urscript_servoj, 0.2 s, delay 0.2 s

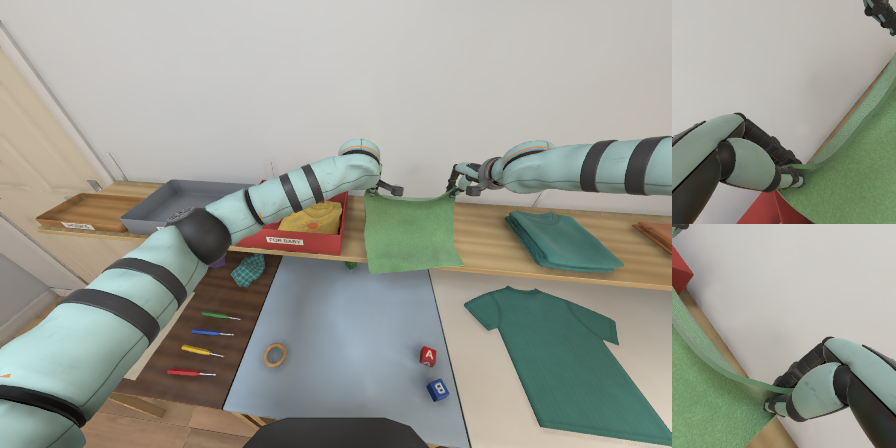R joints -63 146 50 89 79 -18 61, 587 -305 475, 31 5 -95, 94 16 31, 0, tips 12 31 105, 17 42 105, 4 41 106. L joints 82 16 -56 74 56 -82 79, 592 -100 475, 30 -10 -95, -90 29 -32, 0, tips 13 -31 106, 19 -43 106, 7 -41 107. Torso joints 412. Base. Head 0 40. Camera 83 -2 794, 76 0 -65, 0 -100 0
servoj([-1.1021, 2.5528, 0.8784, 1.5553, 1.3827, -0.3172, 1.0644]) # right
rq_move(255) # right
set_thumb([0.012, 0.031, 0.105]) # right
set_index([0.017, 0.042, 0.105]) # right
set_middle([0.004, 0.041, 0.106]) # right
servoj([1.4242, 0.2759, -0.9754, 1.2975, 0.9724, -1.4255, 1.3842]) # left
rq_move(255) # left
set_thumb([0.013, -0.031, 0.106]) # left
set_index([0.019, -0.043, 0.106]) # left
set_middle([0.007, -0.041, 0.107]) # left
set_torso([0.412])
set_base([0.000, 0.000, 0.0000])
set_head([0.0003, 0.6998])

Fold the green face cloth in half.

servoj([-1.1016, 2.5533, 0.8779, 1.5551, 1.3840, -0.3174, 1.0638]) # right
set_thumb([0.015, 0.055, 0.095]) # right
set_index([0.016, 0.026, 0.099]) # right
set_middle([0.004, 0.035, 0.101]) # right
servoj([1.4295, 0.2712, -0.9738, 1.2725, 0.9718, -1.4078, 1.3653]) # left
set_thumb([0.015, -0.058, 0.095]) # left
set_index([0.016, -0.028, 0.099]) # left
set_middle([0.004, -0.031, 0.101]) # left
set_base([0.000, 0.000, 0.0001])
set_head([0.0017, 0.6985])
